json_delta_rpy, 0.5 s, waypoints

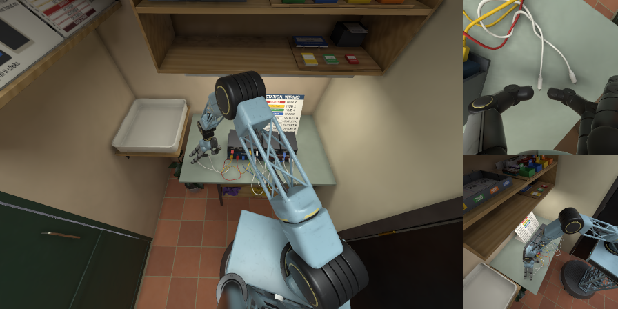R 559 544 59, -4 4 -100, -61 79 6, 23, tips 0 -25 158, 30 124 158, 0 22 160, -30 121 160. Base. Camera 9 224 999, 53 16 -83, 28 -96 0

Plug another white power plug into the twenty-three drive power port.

{"arm": {"position": {"x": -0.9, "y": -0.1, "z": -2.8}, "rotation": {"roll": 0.2, "pitch": -0.4, "yaw": -0.1}, "thumb": {"thumb_x": 0.0, "thumb_y": 0.0, "thumb_z": 0.2}, "index": {"index_x": 0.0, "index_y": 1.3, "index_z": -0.6}, "middle": {"middle_x": 0.0, "middle_y": 0.6, "middle_z": 0.2}, "ring": {"ring_x": 0.0, "ring_y": 1.7, "ring_z": -1.9}}}
